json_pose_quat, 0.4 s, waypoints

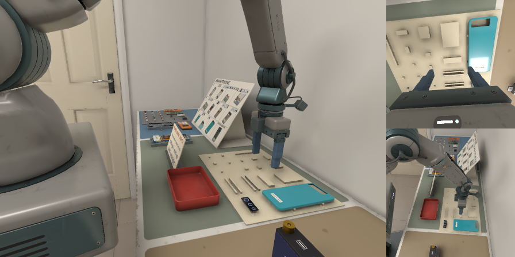R 589 8 85, 0 0 -100, -25 -97 0, 84. Base. Camera 148 -350 323, 48 83 -29, 87 -49 1
{"arm": {"position": [0.589, 0.008, 0.085], "rotation": [0.002, -0.992, 0.128, -0.002], "gripper": 0.084}, "base": [0.000, 0.000, 0.000]}

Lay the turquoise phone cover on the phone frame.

{"arm": {"position": [0.601, -0.092, 0.066], "rotation": [0.000, -0.992, 0.129, -0.001]}}
